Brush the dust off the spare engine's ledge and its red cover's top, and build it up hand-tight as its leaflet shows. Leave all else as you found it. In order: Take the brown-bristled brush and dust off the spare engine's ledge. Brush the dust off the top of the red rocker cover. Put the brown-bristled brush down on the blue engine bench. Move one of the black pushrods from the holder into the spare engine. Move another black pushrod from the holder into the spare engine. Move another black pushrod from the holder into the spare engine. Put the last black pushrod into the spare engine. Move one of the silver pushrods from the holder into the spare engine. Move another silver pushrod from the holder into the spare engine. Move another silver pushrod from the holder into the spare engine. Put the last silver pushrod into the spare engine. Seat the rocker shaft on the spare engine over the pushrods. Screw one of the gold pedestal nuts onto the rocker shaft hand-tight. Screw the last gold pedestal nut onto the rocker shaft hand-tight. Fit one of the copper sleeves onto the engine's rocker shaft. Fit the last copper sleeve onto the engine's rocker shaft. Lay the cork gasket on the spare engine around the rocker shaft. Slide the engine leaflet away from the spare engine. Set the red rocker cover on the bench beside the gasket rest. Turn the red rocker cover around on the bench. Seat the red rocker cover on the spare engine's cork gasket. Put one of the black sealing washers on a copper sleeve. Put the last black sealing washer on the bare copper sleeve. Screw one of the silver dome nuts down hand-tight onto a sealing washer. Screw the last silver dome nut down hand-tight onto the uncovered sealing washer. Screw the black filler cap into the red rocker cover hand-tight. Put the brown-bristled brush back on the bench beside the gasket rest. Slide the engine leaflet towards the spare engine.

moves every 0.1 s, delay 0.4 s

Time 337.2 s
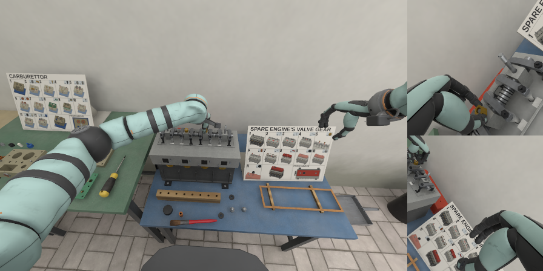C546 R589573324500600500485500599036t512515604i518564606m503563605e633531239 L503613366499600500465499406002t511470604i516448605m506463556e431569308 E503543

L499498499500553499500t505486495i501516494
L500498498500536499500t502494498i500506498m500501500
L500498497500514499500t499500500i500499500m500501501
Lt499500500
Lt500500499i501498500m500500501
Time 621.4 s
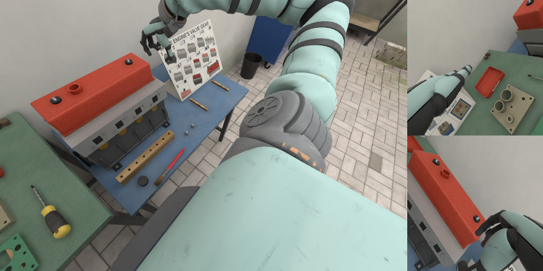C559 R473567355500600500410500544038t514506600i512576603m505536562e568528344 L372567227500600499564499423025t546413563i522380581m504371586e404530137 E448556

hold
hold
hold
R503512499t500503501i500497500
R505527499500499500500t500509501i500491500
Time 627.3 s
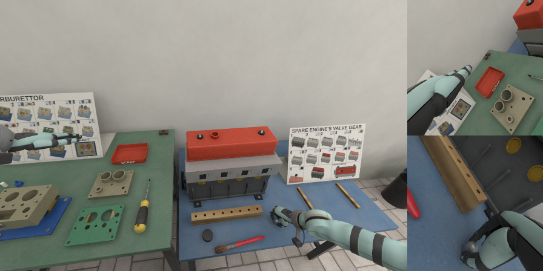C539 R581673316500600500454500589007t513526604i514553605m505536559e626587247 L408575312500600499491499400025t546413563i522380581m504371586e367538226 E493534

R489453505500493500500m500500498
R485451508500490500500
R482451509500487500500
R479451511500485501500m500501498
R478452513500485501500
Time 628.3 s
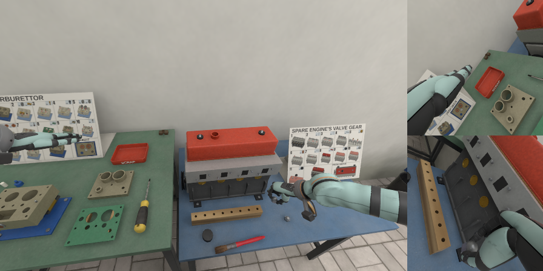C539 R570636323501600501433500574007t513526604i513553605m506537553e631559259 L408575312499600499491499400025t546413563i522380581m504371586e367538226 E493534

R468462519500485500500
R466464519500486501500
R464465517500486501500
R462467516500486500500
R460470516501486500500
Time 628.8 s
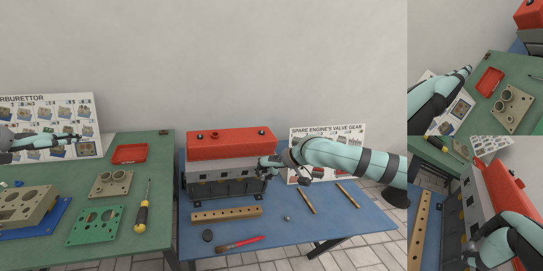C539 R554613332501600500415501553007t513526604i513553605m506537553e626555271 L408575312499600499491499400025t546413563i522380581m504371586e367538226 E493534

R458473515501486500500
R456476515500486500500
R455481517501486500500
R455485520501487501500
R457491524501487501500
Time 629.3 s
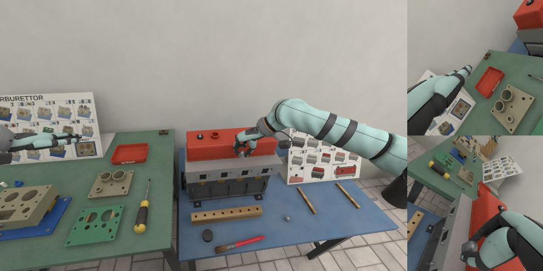C539 R534595343500600500404500527007t513526604i513553605m506538553e611557290 L408575312499600499491499400025t546413563i522380581m504371586e367538225 E493534

R460497526501487500500
R469500522501490500500
R479501516501493500500
R491501508
hold
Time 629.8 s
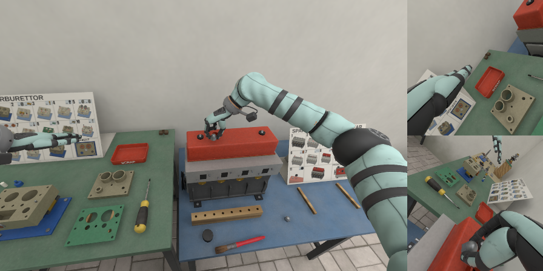C539 R509586354500600500400500499007t513526604i513553605m506537553e583555307 L408575312499600499491499400025t546413563i522380581m504371586e368537225 E493534

hold
hold
hold
hold
R501502498
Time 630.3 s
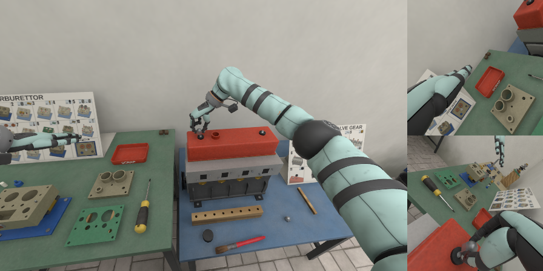C539 R498586361500600500401500488007t513526604i513553605m506537553e566554310 L408575311500600499491499400025t546413563i522380581m504371586e368537225 E493534

R503506498
R503506498
R502504498500499501500
L501498499
hold
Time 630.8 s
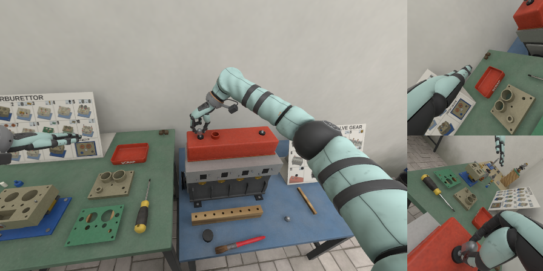C539 R498587361500600500401500488007t513526604i513553605m506538553e566554310 L408575312500600499491499400025t546413563i522380581m504371586e368537225 E493534

hold
hold
R501500499501523500500t500513496i502488496
R501500499500547499500t500514495i502487495
R501500498500554500500t500515495
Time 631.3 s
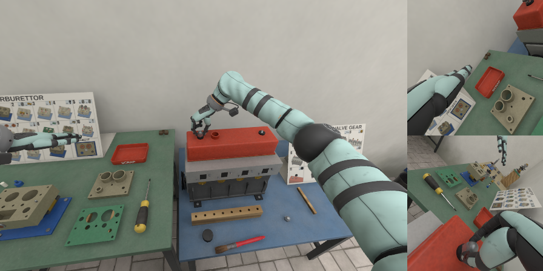C539 R499589361500600500401500487007t513526604i513553605m506537553e566556311 L408575312500600499491499400025t546413563i522380581m504371586e368538225 E493534

R501500499501554501500t502515495
R501500499501553501500
R501500499500554501500
R502500499500555501500
R502500499501554500500
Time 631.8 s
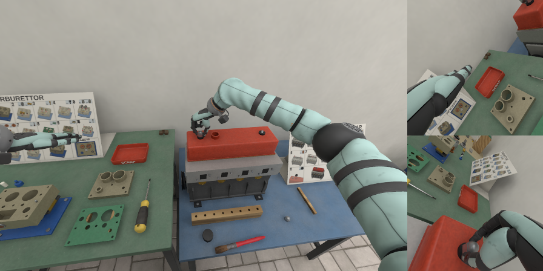C539 R499590361501600500409501542007t511526604i513553604m506537552e577553309 L408575312500600500491499400025t546413563i522380581m504371586e368537225 E493534

R502500499501554500500t503512496
R502500498501551500500e455481502
R502500498501532499500
hold
hold
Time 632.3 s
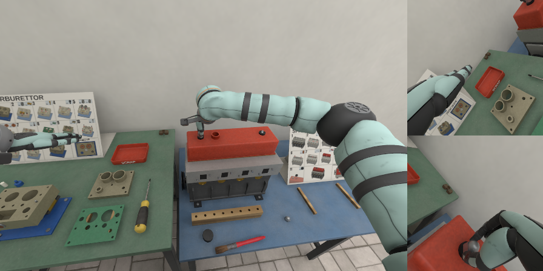C539 R499590361500600500490500599006t511527603i513554605m506537552e571541310 L408575312500600499491499400025t546413563i522380581m504371586e368538225 E493534

R503500498500501500500
hold
hold
Rt501509497i502488497
R501501499499496500500t500503499i500496499
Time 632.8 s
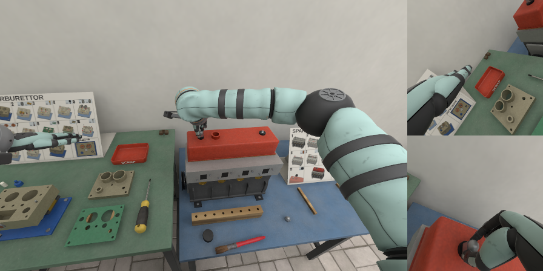C539 R499590361500600501537499593006t513527603i513555605m506537552e560536310 L408575312500600499491499400025t546413563i522380581m504371586e368538225 E493534

R501501499499477500500t500499500i500501500
R502501499499456500500t500499500i500501500
R502500499500447500500t500498500i500501500
R502499500501446500500t500498500
R502499500501446500500
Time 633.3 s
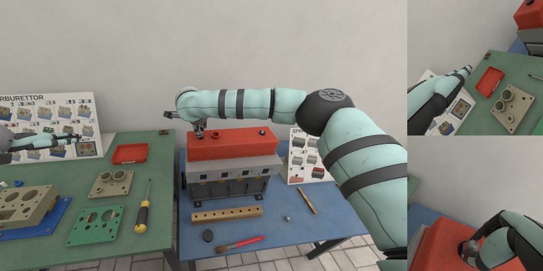C539 R499590361500600501536500593007t513527603i513555605m506537552e560536310 L408575312500600499491499400025t546413563i522380581m504371586e368537225 E493534

R502498500500445501500t499499500
R501498500500446501500i500499500
R501498501500446501500t499500501m500499510
R501499500500446501500
R501499499500449501500t500507499i501493499m500500507
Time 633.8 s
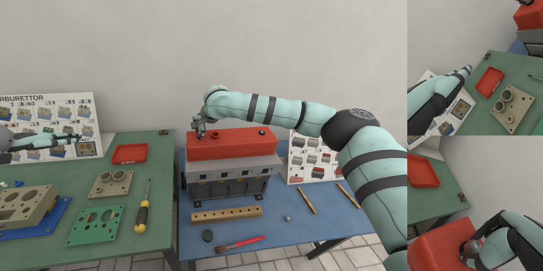C539 R499591361501600500445501584011t514524604i512557605m506537552e578547309 L408575312500600499491499400025t546413563i522380581m504371586e368537225 E493534

R500499498500468501500t501515495i503486496m500501499
R500498498500493500500t501519493i503482494m500500497
R501498499500522499500i502486495
R501498498500544500500t501520493i502485494m500500497
R501498498500552501500
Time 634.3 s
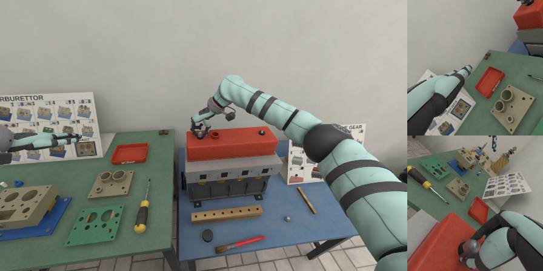C539 R499591362500600500400500497010t513524605i513556605m506536561e569556310 L408575312500600499491499400025t546413563i522380581m504371586e368537225 E493534

R501498499500553501500m500500497
R500498499500554501500t503519493i502484494m500500497
R500498499500554500500
R500498499500554500500t504518494m500500498
R500497499501554500500
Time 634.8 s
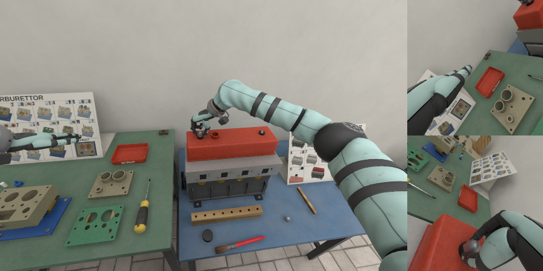C539 R499591361501600500409501542007t512526604i513553604m506537557e577553309 L408575312500600499491499400025t546413563i522380581m504371586e367537225 E493534

R501498499501554499500t504517495i502485495m500501499e457479504
R501497499501551499500t503512496i502488496
R501497499501532499500t500504499i500496499m500501500
Rt499500500i500501500m500499501
Rt499499500i500501500
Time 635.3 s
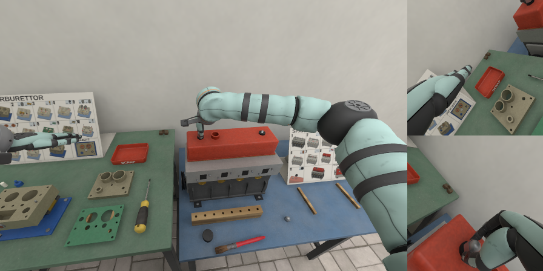C539 R499591361499600499490500599006t512526604i513553604m506537554e571540309 L408575312500600499491499400025t546413563i522380581m504371586e368538225 E493534

Rt500498500i500501500
Rt500498500i500502500
Rt500498500
hold
R501498499500497500500t500497500m500500503
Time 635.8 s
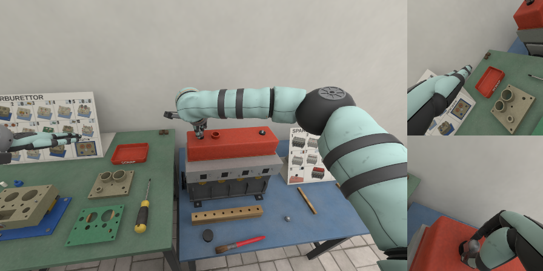C539 R499591361499600501538500593009t512525604i513556605m506537554e559535310 L408575312500600499491499400025t546413563i522380581m504371586e368537225 E493534

R501499499500477500500t501497500i500501500m500500505
R501499498499456500500m500500505
R503499499500448500500m499500505
R503498499500446500500m500500502
R502498499500445501500m500500502
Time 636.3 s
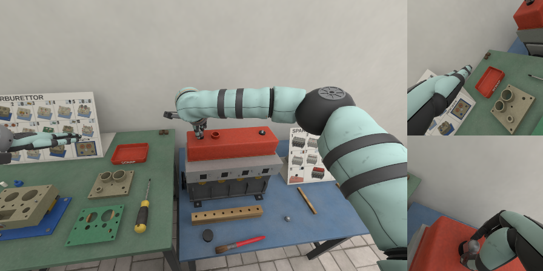C539 R499590362500600501536499593012t512522604i513557605m506536555e560535310 L408575312500600499491499400025t546413563i522380581m504371586e368537225 E493534

R501498500500445501500m500500502
R501499500500446501500
R501499500500446501500t500502500i500499500
R501499500500446501500t500504500i500497500
R501499499500450501500
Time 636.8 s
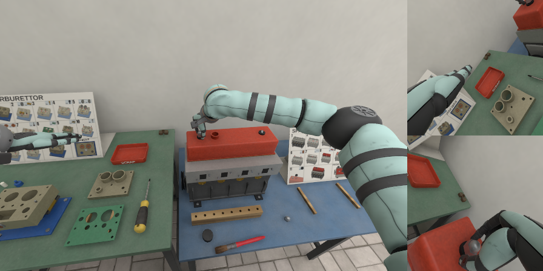C539 R498590361501600500445501583015t512520604i513559605m506536560e578545308 L408575312500600499491499400025t546413563i522380581m504371586e367537225 E493534

R501499498500469501500t500504500i500497500
R500498498500493501500t501500500i500501500
R501498499500522500500t501505499i501496499m500501499
R502498499500544499500t501512496i502490497m500500498
R502498498500552500500t502520493i503483494m500500497
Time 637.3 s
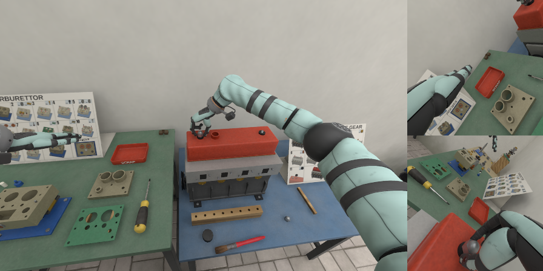C539 R499590361500600500400500497011t513523604i513557605m505536562e569555310 L408575312500600499491499400025t546413563i522380581m504371586e368537225 E493534

R501498497500554501500i502484495m500500497e518474496
R500498498500554501500i502483494m500500497
R499498498501554501500t504516495m500500497
R499498498501555501500
R500497498500555500500m500500497
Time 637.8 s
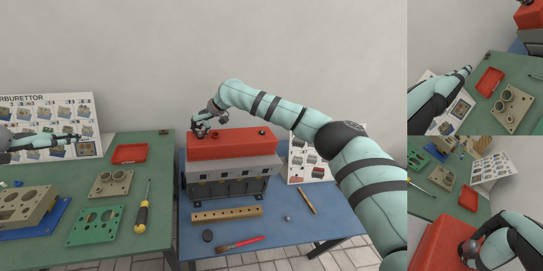C539 R499591361501600500409501542008t512525603i514554604m505536560e577552308 L408575311500600499491499400025t546413563i522380581m504371586e368537225 E493534

R500498499500555500500
R500497499501551499500
R500497498502531499500m500501498
R500497499501511499500
hold
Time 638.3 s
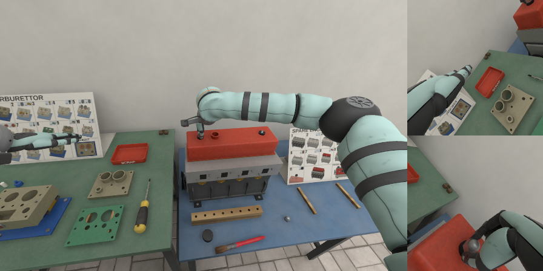C539 R499591361499600499490501599007t512526603i514554604m505536556e571538309 L408575312500600499491499400025t546413563i522380581m504371586e368537225 E493534

hold
Rt502513496i501487496
Rt500504499i500496499
Rt500499500i500501500
Rt500499500i501501500
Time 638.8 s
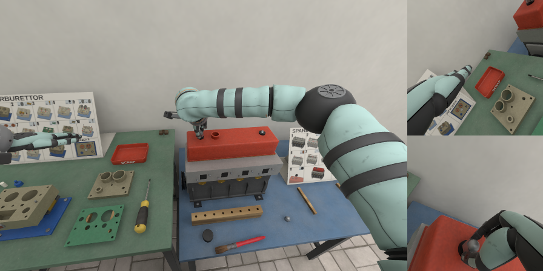C539 R499591361500600500538500592007t512526604i514554604m505537553e558534309 L408575312500600499491499400025t546413563i522380581m504371586e368537225 E493534

Rt500498500i501501500
Ri500501500
Ri500501500
hold
R501499499500496500500t500498500m500500502
R501499499500477500500t501497500m500499505
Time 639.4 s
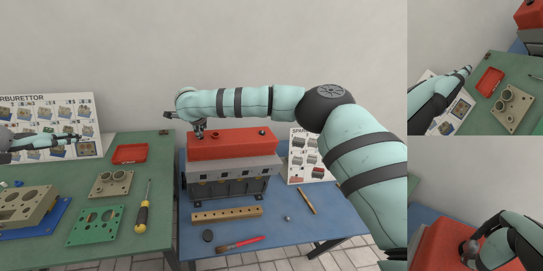C539 R499590362500600500538500592011t512523604i514557605m505537553e558534310 L408575312500600499491499400025t546413563i522380581m504371586e368537225 E493534

R502499499500456500500i499501500m500499506e538513500
R503499499500447501500m500499506
R503498499500446501500t500499501m500500504
R502498499500446501500i500501501m500500502
R501499499500446501500m500500502
R501499500500446501500
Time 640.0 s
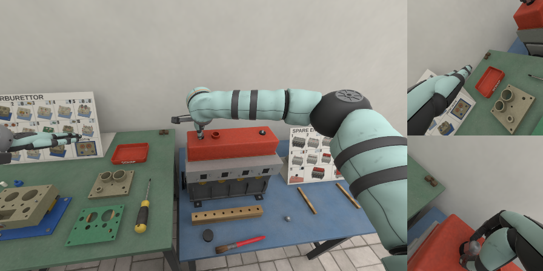C539 R499590361501600500494500600014t512521604i513558605m505536558e567536310 L408575312500600499491499400025t546413563i522380581m504371586e368537225 E493534

R501498500500446501500t501504500i500497500m500501501
R502498500500446501500t501504499i500496499
R501499499500449501500t501510498i501490498m500500499
R500499498500468501500t500501500i500498500m499500500
R500499498500493501500t500508498i501492498m500500499
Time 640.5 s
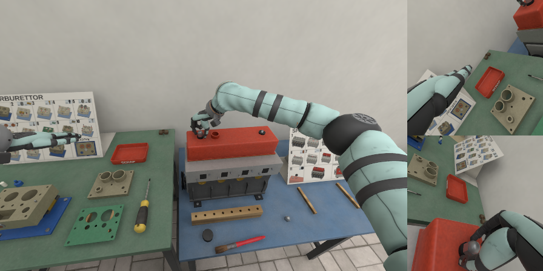C539 R499590361501600500411501545015t512520605i513559606m506536562e579548308 L408574312500600499491499400025t546413563i522380581m504371586e368537225 E493534

R501499498500522499500t501516495i502486495m500500497
R502498499500544499500t501518494i502485494
R502498499500553500500t502515496i502488496m500500497
R501498498500554501500t502515495i502486495m500500497
R501498498501554501500t502517494i502484494
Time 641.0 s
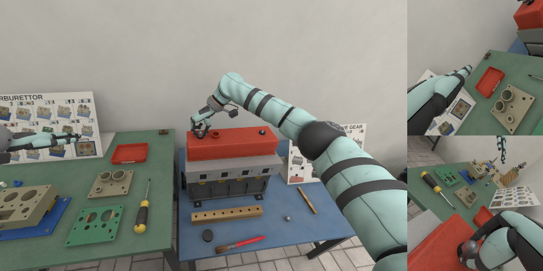C539 R499590361500600500400500495010t513523604i513553605m505537561e568554310 L408575311500600499491499400025t546413563i522380581m504371586e368537225 E493534

R500498498501554501500t503518494i502482493m500500497
R500498499500554501500t503517494
R501498499500554500500m500500498e464477504
R501498499501555499500
R500497499501551499500t501512496i502487496m500500499
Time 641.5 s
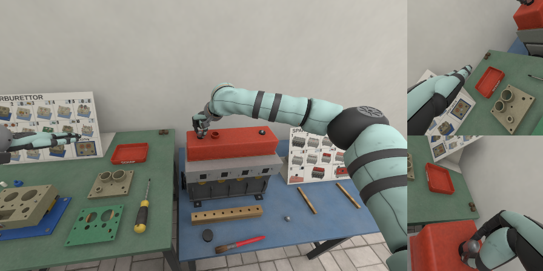C539 R499590361500600500442501581007t512526604i513554605m505537557e579544308 L408574312500600499491499400025t546413563i522380581m504371586e368537225 E493534

R500497498501531499500t500504499i501496499
R501497498501511499500t499500500i500501500m500500501
Rt500498500i500501500
Rt500498500i500501500
R501498499t500498500i500501500
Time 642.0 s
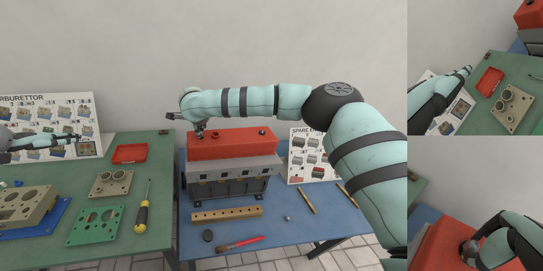C539 R499590361499600500534500594007t512526604i513554605m506537554e561533309 L408575312500600499491499400025t546413563i522380581m504371586e368537225 E493534

hold
hold
R501499499500496500500
R502499499500477500500
R502499499500457500500
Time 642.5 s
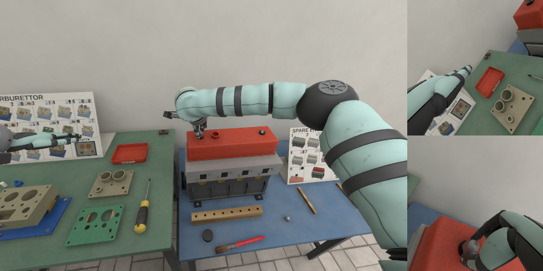C539 R499590361500600500538500593011t512523604i513557605m506537555e558532309 L408575312500600499491499400025t546413563i522380581m504371586e368537225 E493534

R503498499500448501500t501498500m500500501
R503498499500446501500i500501500m500500504e538519496
R502498499500445500500
R501499499500445500500m500500502
R501499500500446501500m500500501
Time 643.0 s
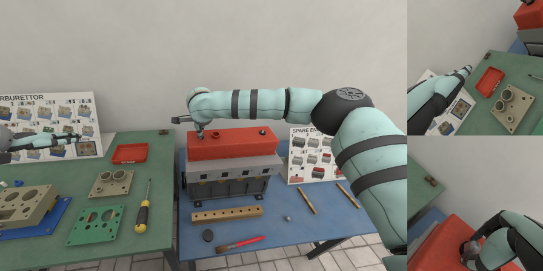C539 R499590361501600500494500600012t512523604i513557605m506537555e567535309 L408575312500600499491499400025t546413563i522380581m504371586e368537225 E493534

R501498501500446501500t500501500i500498500m500500504
R501498500499446501500t500503500i500496500
R501499499499450501500i500496500
R500499498500469502500t500503501
R500499498500493501500t500502500i501496499
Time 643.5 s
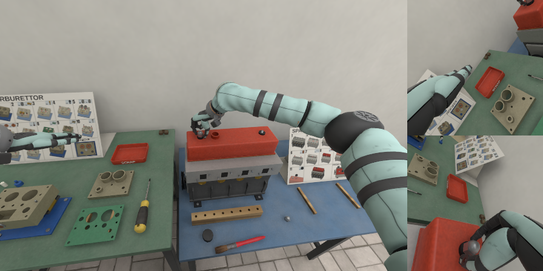C539 R499590361502600500411501545014t513521604i513558605m506536559e579547308 L408575312500600499491499400025t546413563i522380581m504371586e368537225 E493534

R501499498500522499500t501510498i502490497m500500498
R502498499500544499500t501513496i502488496m500500497
R502498498500552500500t502511497i501491497
R501498498500554501500t502511497i501489497m500500497
R501498498501554501500t503512496i502487495m500500497
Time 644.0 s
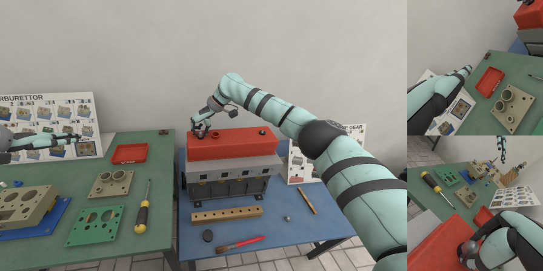C539 R499590361500600500400500495011t512522605i513554605m506536563e568553310 L408575311500600499491499400025t546413563i522380581m504371586e368537225 E493534

R500498498501554501500t503514495i503484494
R500498498501555501500t503515495i503482494m500500497
R500498498501555500500i502483494e463475503
R500497499500555500500t503516495i501481493m500500497
R500497499501551500500i502481493
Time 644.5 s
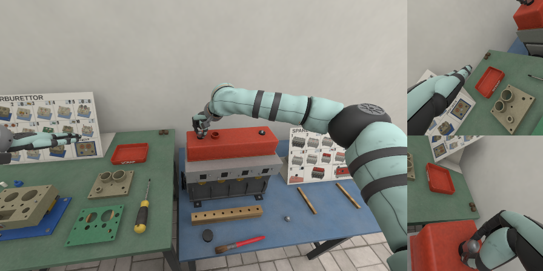C539 R499591361501600500441501581008t512525604i513554605m506537558e579542308 L408575312500600499491499400025t546413563i522380581m504371586e368537225 E493534

R500497498501531499500
R501497498501511499500i503482493m500501498
hold
hold
Rt502511497i502487496
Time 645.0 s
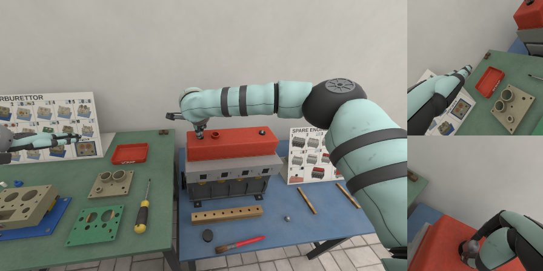C539 R499591361499600500534500594007t512525604i513553605m506537554e561531309 L408575312500600499491499400025t546413563i522380581m504371586e368537225 E493534

Rt500504499i501496499
R500497499t499500500i500501500m500500501
Rt499499500i500501500
R501498499t500498500i500501500
Rt500498500i500502500
hold
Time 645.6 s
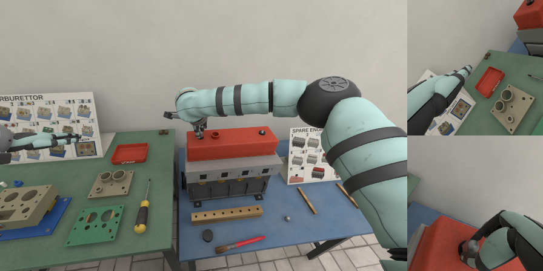C539 R499591361500600500538500593008t513525604i513554605m506538553e557530308 L408575312500600499491499400025t546413563i522380581m504371586e368537225 E493534

Rt500498500
Ri500501500m500499503
Rt500498500i500501500m500499506
R501499499500496500500t501498500i500501500m500499506
R501499499500477500500i500501500m500500505
R502499499499457500500m499500503
R503498499500448501500
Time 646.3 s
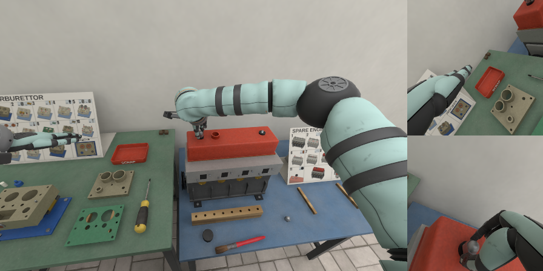C539 R499590362500600501538500593013t512522604i513558605m506537554e557530309 L408575312500600499491499400025t546413563i522380581m504371586e368537225 E493534

R503498499500446501500m500500502
R502498499500445501500
R501499500500446501500
R500499500500446501500
R501498500500446501500t500501500i500498500
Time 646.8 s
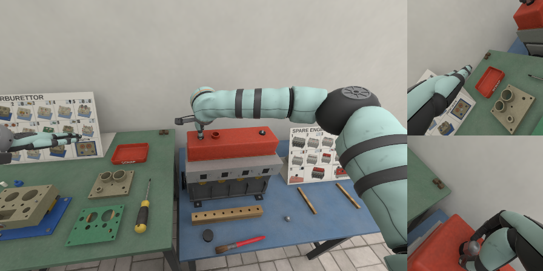C539 R499591362500600500484500599015t513520604i513559605m505536561e571536309 L408575312500600499491499400025t546413563i522380581m504371586e368537225 E493534

R501498500500446501500t500504500i500496500
R501499499500449501500i500496500
R500499498500468501500i500496500
R500499497500494501500t500499501i500499500
R501498498500522500500t500506499i501492498m500500499
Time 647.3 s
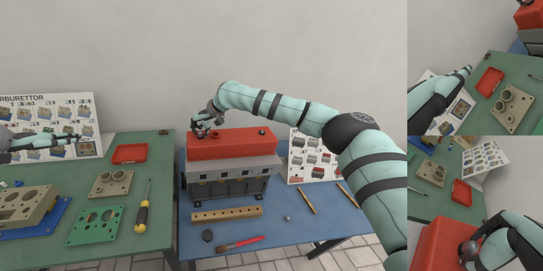C539 R499590362501600500407501536015t513520604i513559605m506536562e577549309 L408575312500600499491499400025t546413563i522380581m504371586e368537225 E493534

R502498499500544499500t501513497i502487496m500500497e531486495
R502498498500553500500t502516495i502485495
R501498498500554501500t503516494i503484494m500500497
R501498498500554502500t503517494i503482493m500500497
R500498498500554501500
